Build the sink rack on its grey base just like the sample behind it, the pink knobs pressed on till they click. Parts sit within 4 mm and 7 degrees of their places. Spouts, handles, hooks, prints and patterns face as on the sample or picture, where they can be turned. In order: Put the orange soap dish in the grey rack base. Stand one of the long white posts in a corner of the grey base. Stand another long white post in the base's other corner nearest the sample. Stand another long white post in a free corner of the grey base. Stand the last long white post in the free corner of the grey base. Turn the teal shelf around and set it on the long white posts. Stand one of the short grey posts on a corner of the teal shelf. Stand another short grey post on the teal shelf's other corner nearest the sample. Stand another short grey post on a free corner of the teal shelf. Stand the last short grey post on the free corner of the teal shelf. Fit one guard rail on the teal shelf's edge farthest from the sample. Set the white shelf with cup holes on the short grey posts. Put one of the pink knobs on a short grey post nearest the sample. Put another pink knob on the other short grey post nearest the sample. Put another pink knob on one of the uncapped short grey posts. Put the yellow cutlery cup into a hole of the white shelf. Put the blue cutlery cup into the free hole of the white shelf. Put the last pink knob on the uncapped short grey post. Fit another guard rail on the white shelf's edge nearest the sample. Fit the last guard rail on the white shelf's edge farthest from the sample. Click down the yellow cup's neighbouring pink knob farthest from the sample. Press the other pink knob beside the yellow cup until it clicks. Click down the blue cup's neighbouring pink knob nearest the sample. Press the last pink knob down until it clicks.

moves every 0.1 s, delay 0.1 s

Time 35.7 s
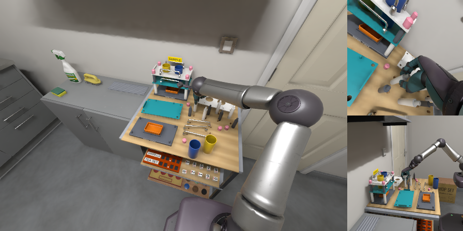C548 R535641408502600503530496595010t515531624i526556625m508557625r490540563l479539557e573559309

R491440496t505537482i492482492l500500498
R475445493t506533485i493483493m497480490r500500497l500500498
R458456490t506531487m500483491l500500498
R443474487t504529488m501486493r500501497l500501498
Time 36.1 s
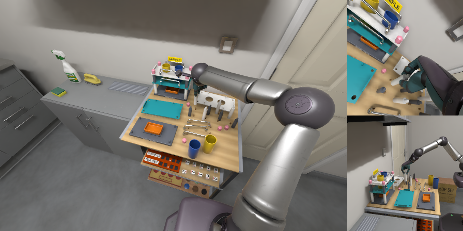C548 R531624407502600504530496595010t516531624i520558626m504555625r491540560l479539554e571554304

R435489485t502527489i500482492m502489494
R432500484t501525490i500483493m503490495l500501499
R431506483t500521493i499486495m502491496r499501499l500501499
R431508483t499515496i498491497m500493497r499501499
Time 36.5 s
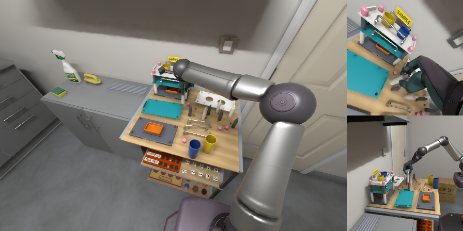C548 R511620403502600503530496595010t516531624i525557625m506556625r491541557l479540552e562553306

R431509483t499514496i497492497l500501499
R431509484t500514496i498493498m499494497r500501499
R431509484t501514496
R431509484501499500500t502517495i498492497m500492496r500501499
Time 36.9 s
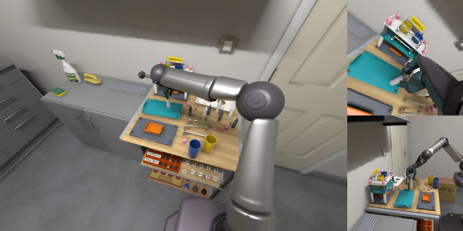C548 R490623399502600503530496595012t514530624i524556626m506557626r490542556l478542551e551555311

R431509483t502518494i498491496
R431510483t502519494m499491495
R432510483t503520493i498490496m499490495
R436512484t503523493i497489496m499489495
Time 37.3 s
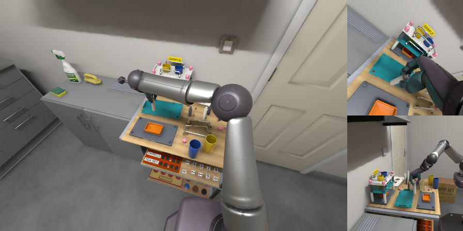C548 R468626394502600504529496596011t514530624i525556625m506556625r490543556l478542551e537560315

R442513486t503525491i497488495m499488494
R457513489
R472512492m500488494
R486509495501500501500t504524491
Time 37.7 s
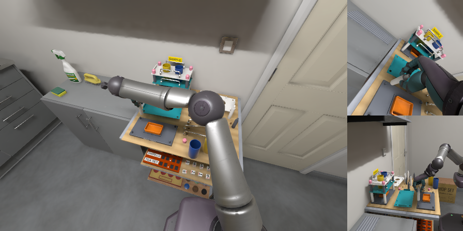C549 R451631384502600504528496596010t514531624i525556625m505556625r490543556l478542551e523567312

R494507497
hold
Rt503523492m499489494
hold
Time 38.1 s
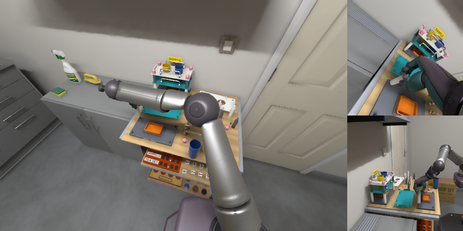C549 R448633384501600505528495596011t515531624i525556625m507556625r490543556l478542551e520569312

R501499499t503521493i496489496
hold
Rm499490495
R501500499t502520493
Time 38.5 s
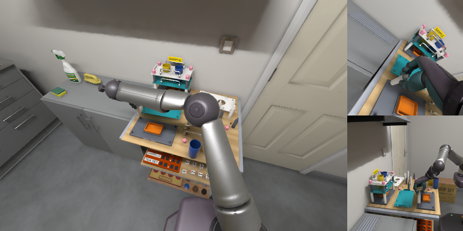C549 R448633384501600505528495596011t516530624i524557626m506556625r490543556l478542551e520569312

R501503500499500499500
R501507501
R501509501499501499500t502521493i497487495
R501508500
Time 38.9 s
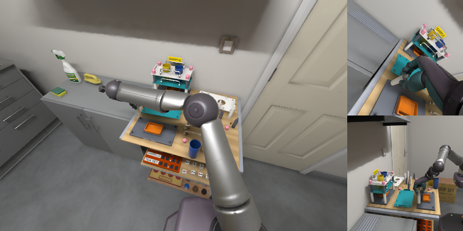C549 R448635384502600504528496596011t515530624i524557626m506556625r490543556l478542551e520570313

R501508499t502522493m500489495
R501508499
R500508499
R501507499
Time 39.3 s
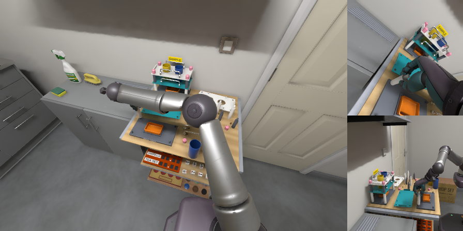C549 R448638385502600504529496596011t515530624i523556626m506556625r490543556l478542551e519571313

Rt502521493i498488495m499490495
R501502498
hold
hold
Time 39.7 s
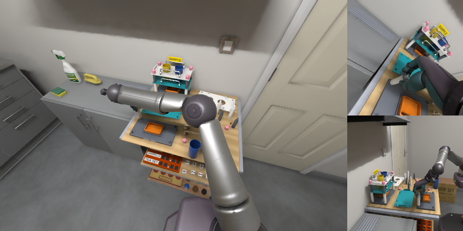C549 R448639385502600504529496596011t515530624i524556626m505556625r490543556l478542551e519572314

hold
R501504499499499499500
R501507499
R501510499
R500511498
R501510498
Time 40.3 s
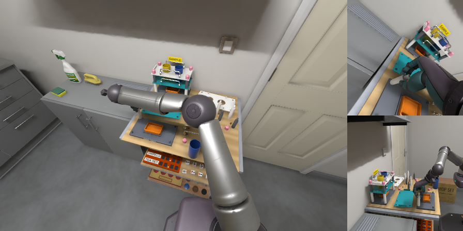C549 R448640385503600503528496596011t515530624i524556625m505556625r490543556l478542551e519572314

hold
Rt502522492
hold
hold
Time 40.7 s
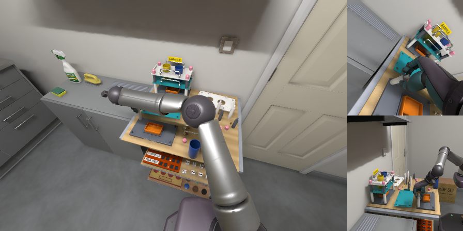C549 R448642385503600503528496596011t515530624i524556625m505556625r490543556l478542551e519573315

R501501499t502517495i498491497m500492497
R501500499t501506499i499497499m500497499
R501499498t500499500i500501500m500501500
R500499498t500497500i500503500m500503500
R500498498t500496500i500505500m500505500
R500496498t500484499i501516499m500519499r500498504l500499504
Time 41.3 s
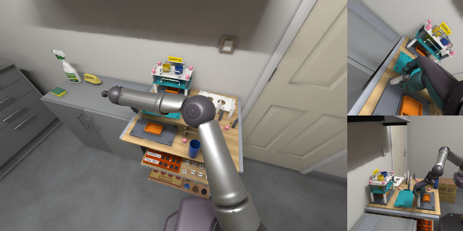C549 R448642385503600503528497596015t515528624i524558626m505558625r490543556l478542551e519573315

R501489499t500475499i499528499m500529499r500499504l500499503
R503481499t500480500i499527500m501526500r500498507l501498506
R511471500i499516500l500499503
R522466501r500500503l500500503
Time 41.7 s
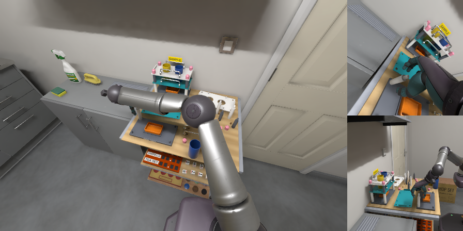C549 R448640384503600503528497596065t515506624i524585625m506586625r490541561l478540555e519572314

R541470504r500500502l500500502
R557480506r500500502l501499502
R569490507r500500502l501500501
R574496507500500501500l501500501
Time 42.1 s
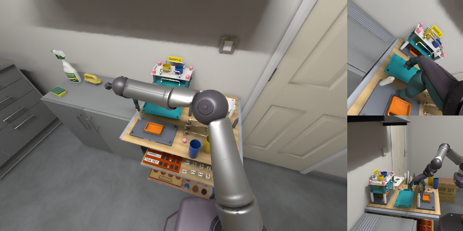C549 R458631386503600503528496596073t515502624i523590625m506591625r490540565l478539558e528566312

R576499507l500500501
R576500508
R576500508
R576500507
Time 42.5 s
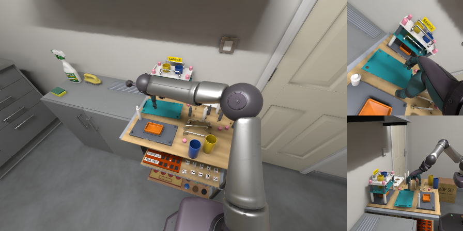C548 R481630395502600503529496596073t515502624i523590625m506591625r490540566l479539560e544558314

R576500507
R577500507
R576500508
R576499508
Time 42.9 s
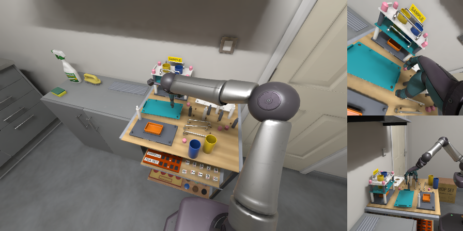C548 R504630397502600503529497596073t515502624i523590625m506591625r490540566l478539560e559554309

R576500508
R577500508500500501500
R577500507
R577499507
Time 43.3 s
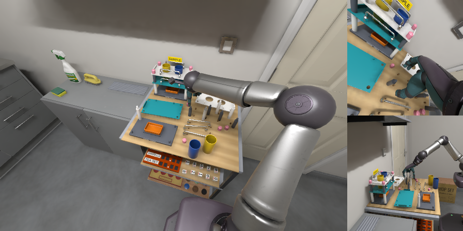C548 R528631400502600503529497596073t515502624i523590625m506591625r490540566l478539560e571552303

R576500507
R575501508
R572503508
R566505507e526510491
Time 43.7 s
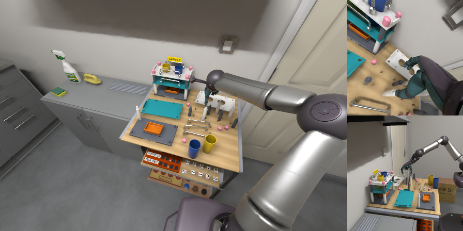C548 R551631403501600503529497596073t515502624i523590625m506591625r490540566l478539560e582554297

R551507505
R535508502
R519508501501500500500
R508507500
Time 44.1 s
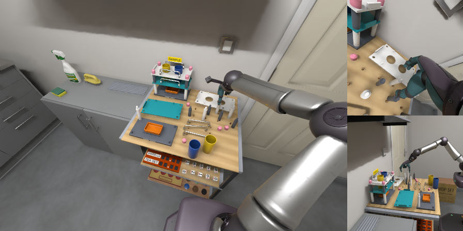C548 R569633405501600503529497596073t515502624i523590625m506591625r490540566l478539560e589557295

hold
hold
R500500499
hold
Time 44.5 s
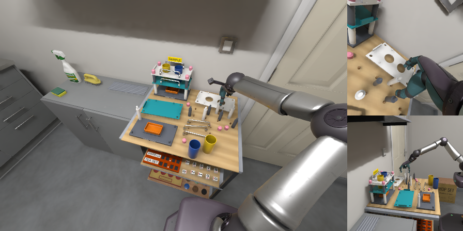C548 R571635405501600503529497596073t515502624i523590625m506591625r490540566l478539560e590558295

hold
R500507499t500512500i500488500m500488500
R500515499500501500500
R500523499t500511500i500489500m500488500
R500525499t500510500i500488500m500488500
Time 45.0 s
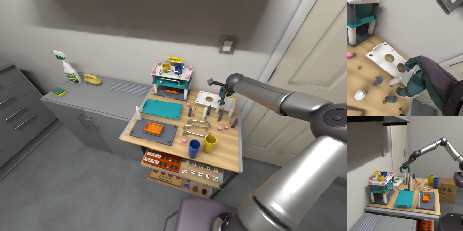C548 R571637405501600503529496596055t515511625i523581625m506581625r490540566l478539560e590558296

R499523499t500509500i500488500m500488500
R499518499t500510500i500487500m500487500
R500511499t500510500i500487500m500487500
Rt500511500i500494500m500494500
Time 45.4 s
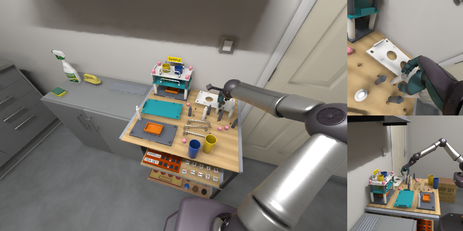C548 R571644405501600503530497595029t515523625i524567626m506566626r490540566l478539560e590560298

Rt500511500i500494500m500495500
R500499498t501510497i499493498m500494497r500500499l500500499
R500494499t503523490i497484494m499485493r500500497l501500497
R500486499t504533483i496480491m498481489
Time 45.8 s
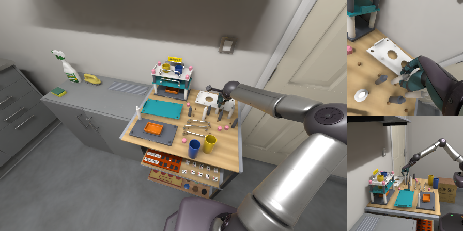C548 R571645405501600503530497595013t515531625i524559626m506560626r490540566l478539559e590560298

R500472499t504532485i497483492m499484491r500500497l501501497
R500459499t504534483i497482491m497483490r500500497
R500446499t504535483i497483492r500500497l500500498
R497438498t504533484r500500497l500500498
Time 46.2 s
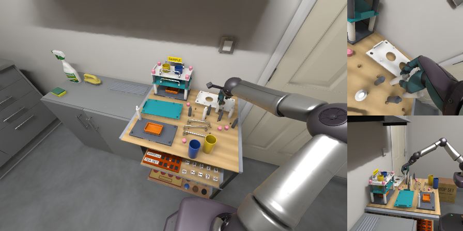C548 R571639405501600503530496595011t516531624i524557625m509558625r490540562l479540556e590559296

R488437493t503532485m498483491l500500498
R475442487t503531486i495484493m498484491r500501497l500501498
R459456480t503530487m496484492l500501498
R447471474t503528488i495486494m495484492l500501498
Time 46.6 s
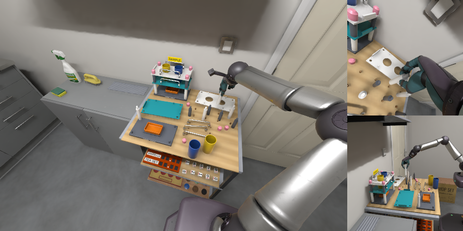C548 R568620404501600503530496595011t516532623i526557625m510558625r490541559l479540553e588553291

R439486471t503527489i496486494m496485492r499501499
R437496469500500499500t503526489l500501499
R436501469m498486493r500501499
R435503469t503527489r500501499e469484494
